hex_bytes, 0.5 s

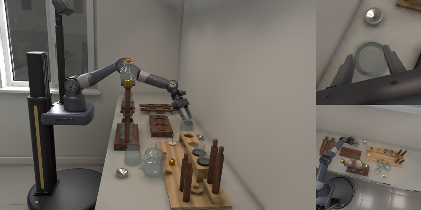R 209 487 1434, 44 77 -47, -71 -1 -70, 54. Base. Camera 1399, 2 28 96, 100 -5 0

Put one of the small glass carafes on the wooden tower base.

8938057208008008009AF800800800
